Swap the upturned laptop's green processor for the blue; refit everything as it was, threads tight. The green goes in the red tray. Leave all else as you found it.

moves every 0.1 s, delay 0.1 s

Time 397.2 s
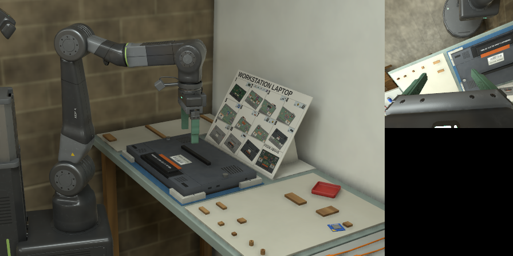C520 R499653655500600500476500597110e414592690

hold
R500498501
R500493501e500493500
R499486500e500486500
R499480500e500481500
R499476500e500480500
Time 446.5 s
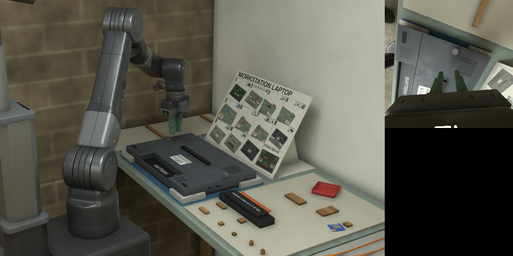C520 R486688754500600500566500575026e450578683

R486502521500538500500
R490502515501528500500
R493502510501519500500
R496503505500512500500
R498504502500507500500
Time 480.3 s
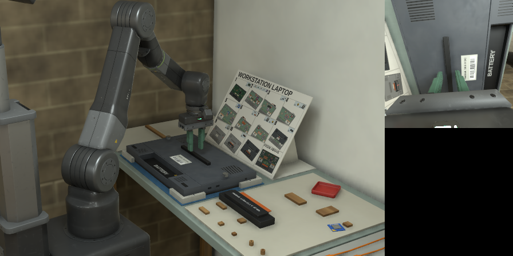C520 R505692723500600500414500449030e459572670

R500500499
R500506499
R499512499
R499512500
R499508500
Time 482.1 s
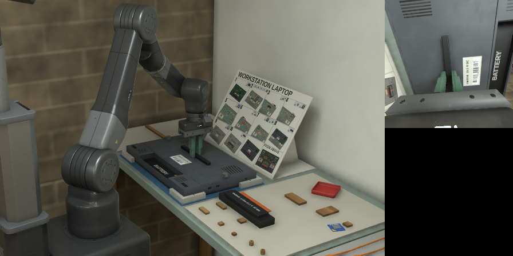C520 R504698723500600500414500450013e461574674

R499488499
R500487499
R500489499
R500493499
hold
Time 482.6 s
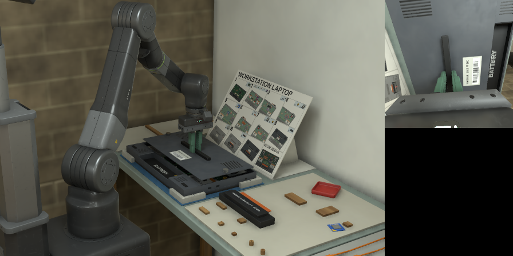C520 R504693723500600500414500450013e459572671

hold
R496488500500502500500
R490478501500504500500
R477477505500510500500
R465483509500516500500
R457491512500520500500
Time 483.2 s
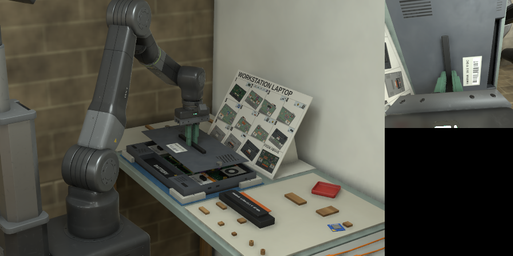C520 R501688724500600500411500454013e455569668

R455496515500521500500
R459499519500521500500
R463498524501521501500
R467498529501522501500
R471499532500522500500
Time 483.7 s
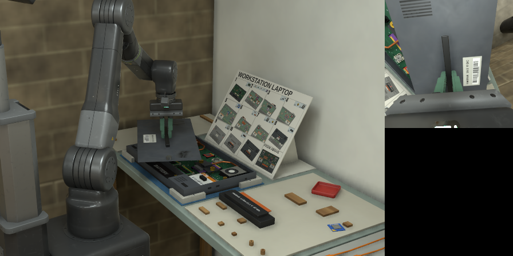C520 R477685735500600500400500495013e445568669

R474499535500522500500
R475499538501521501500
R476498539501521501500
R476498538501522500500
R477498538501522500500
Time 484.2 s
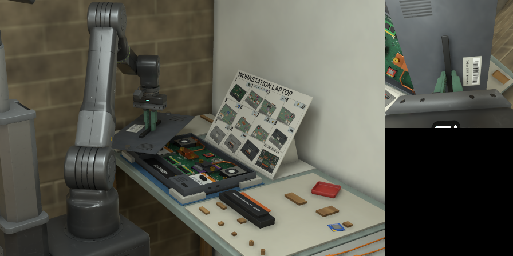C520 R463685755500600499407500536013e439575681

R477498538501521500500
R476499539500521500500
R477499539500522500500
R480498541501522500500
R487499542501520500500
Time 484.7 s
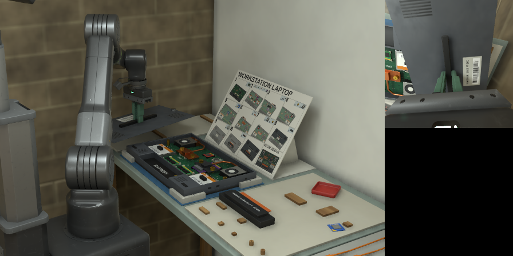C520 R451685776500600499430501571013e433586695

R504504539501515500500
R519511533501509500500
R521523521501504500500
R513534509
R505531501
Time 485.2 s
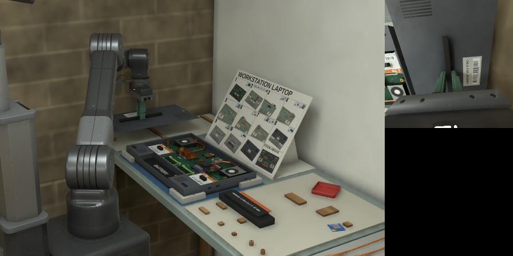C520 R453690796500600500449500586013e435603709

R502522499
R500513498
R500508498
R500504499
R500502499
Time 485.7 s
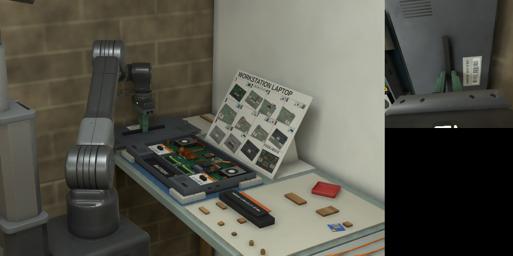C520 R455702796500600500449500586013e436608712

R500500499
hold
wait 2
R500499498500500500517
hold
hold
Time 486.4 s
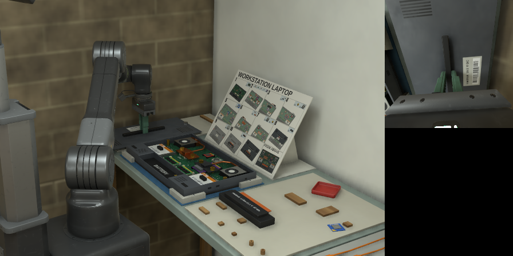C520 R455704796500600500449500586013e436609713

hold
hold
hold
R499488499
R501477498500500500535
R510470490
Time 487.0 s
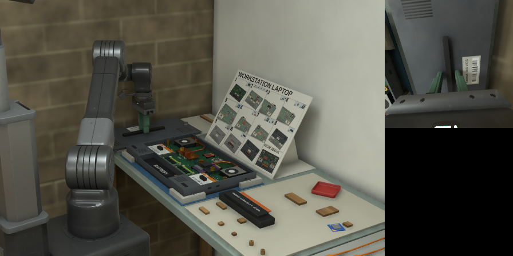C520 R455700796500600500449500586030e436608712

R520471481
R530478473
R537487468
R540494466
R540497465
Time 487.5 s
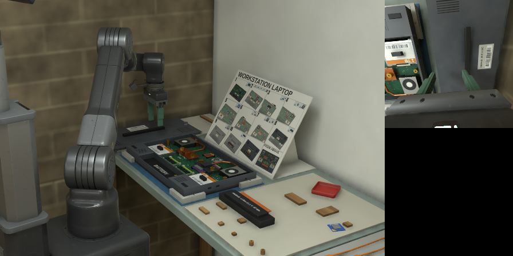C520 R469690784500600500449500586065e442596704

R539499465
R539500466
R535502469
R528503474
R520503481
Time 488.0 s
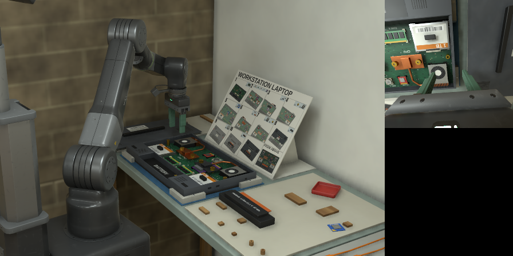C520 R489691767500600500449500586065e452588695

R513503488
R508504492
R504504496
hold
R500500498
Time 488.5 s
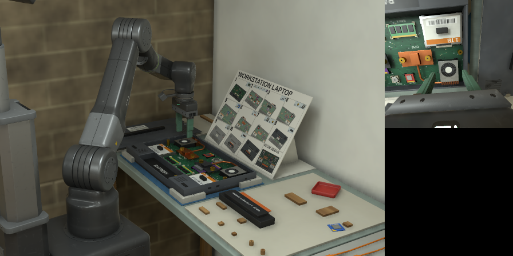C520 R495693763500600500449500586065e456587693

hold
hold
R500506499
R500513499
R500516498
R499513498
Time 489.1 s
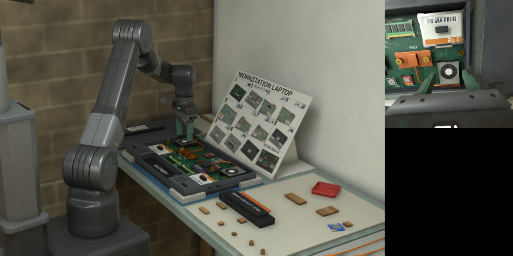C520 R495697762500600500449500586065e456588694

R499510499
R500506499
R500504499
R500502499
hold
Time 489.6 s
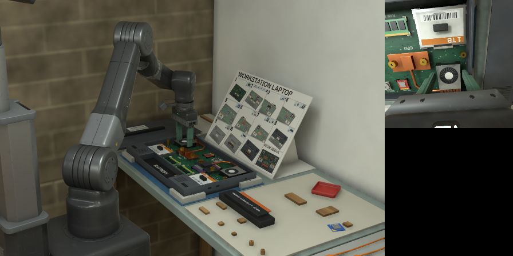C520 R495702762500600500449500586065e457590696

hold
R500499498500500500460
R500499498500500500460
R500499499500500500460
hold
R500499499501500500490
R500499499501500500490
R500499499500500500490
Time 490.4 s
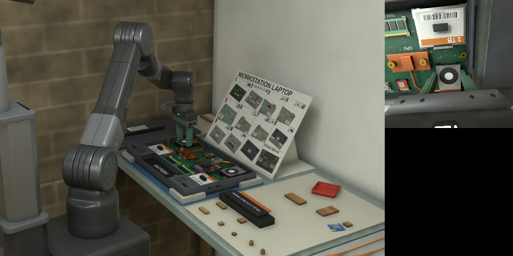C520 R495702762500600500449500586055e457591696

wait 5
R500493499
R500488499
R500487498
R500491498
R500495499
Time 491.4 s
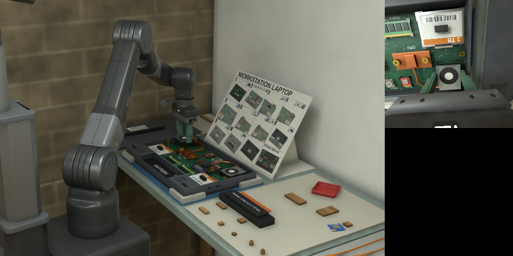C520 R495698762500600500449500586055e456589694

hold
hold
hold
R501489496
R504479491
R511479478
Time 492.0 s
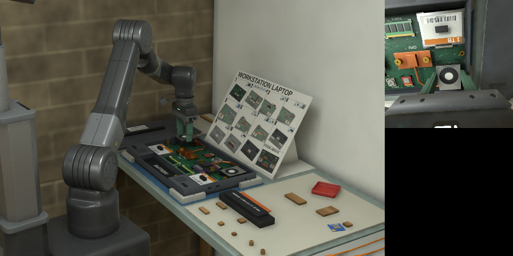C520 R495697762500600500449500586055e456588693

R519486466
R525492458
R527495454
R527498452
R527499453
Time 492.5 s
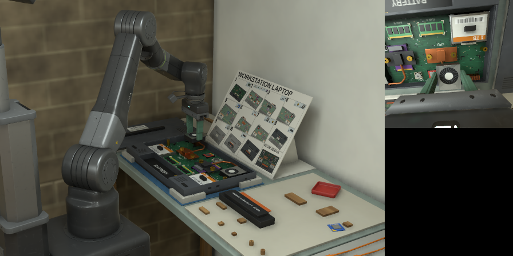C520 R504689747500600500449500586055e460579682

R527499453
R527499453
R527499452
R527499453
R527499453
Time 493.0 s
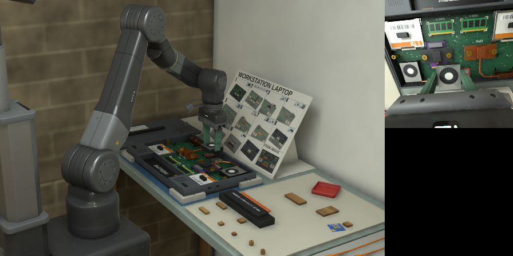C520 R520689719500600500449500586055e466574669

R527499453
R527499453
R526500453
R527500454
R527500454
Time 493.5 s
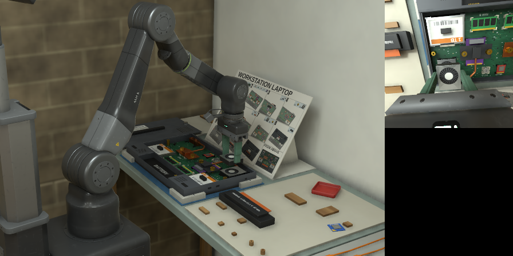C520 R535689694500600500449500586055e473571658

R526504454
R525509455
R521517462
R516524472
R508524484
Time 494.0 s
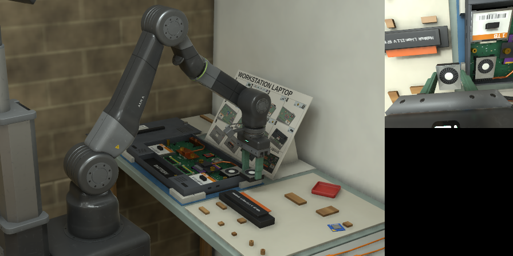C520 R549694671500600500449500586055e483573650

R502519494
R500513499
R499509500
R499505500
R499503500
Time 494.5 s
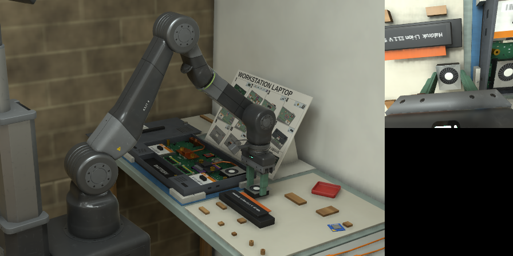C520 R551703667500600500449500586055e489577651

hold
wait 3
R499500500500500500515
hold
hold
hold
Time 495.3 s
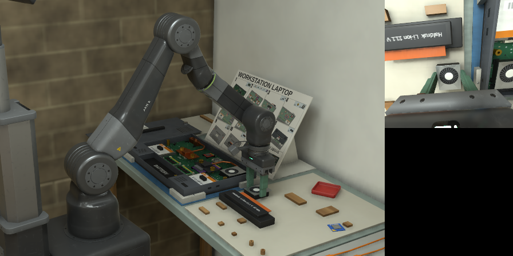C520 R551704667500600500449500586057e490578652

R499500499
hold
hold
R499499500
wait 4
R498500500
R498500501
hold
hold
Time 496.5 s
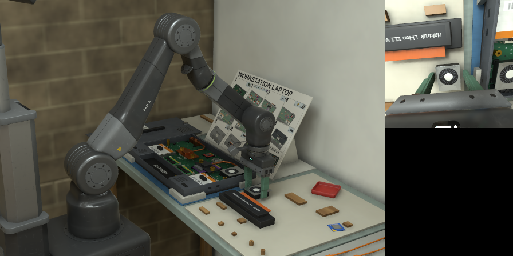C520 R551705667500600500449500586070e490578652

hold
R499487499
R498475501500502500500
R491468509501510500500
R483469520500519500460
R475478532500529500460
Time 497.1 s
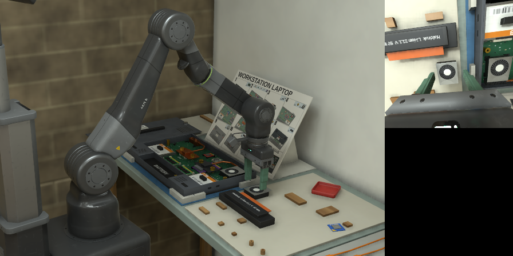C520 R549696668500600500455500589070e485574650

R469488540500537500460
R465495543500541500460
R464498543500542500476
R465499543501542501500
R466499543501542501500
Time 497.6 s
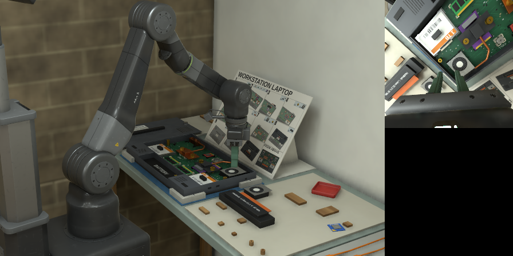C520 R533690689500600499520501598030e472570656

R466499544501542500500
R465500544500542500500
R465500543501542500500
R466500542501541500500
R469501538501538500500
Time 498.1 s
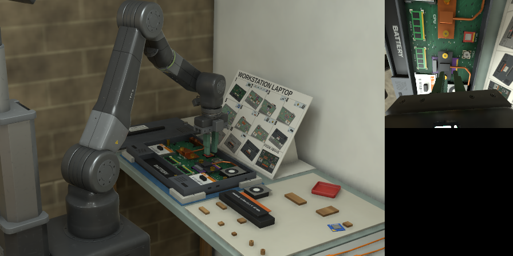C520 R515690713500600499583500556020e464571666

R473503532501533500500
R480504523501524501500
R487505515500515501500
R493505508500509500500
R496505504501505500500
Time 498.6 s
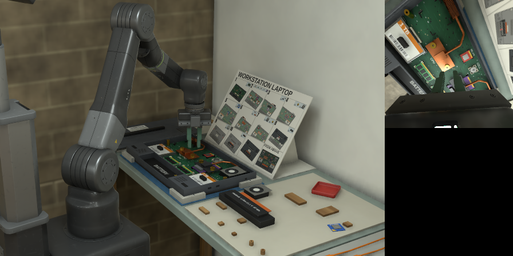C520 R503691729500600500600500508020e459574674

hold
hold
hold
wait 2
R500499498
hold
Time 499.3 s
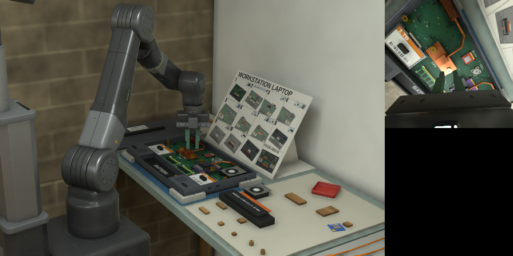C520 R502693730500600500600500502020e458574675

hold
R500499499
hold
R500501499
R500508498
R500515498
R499515498
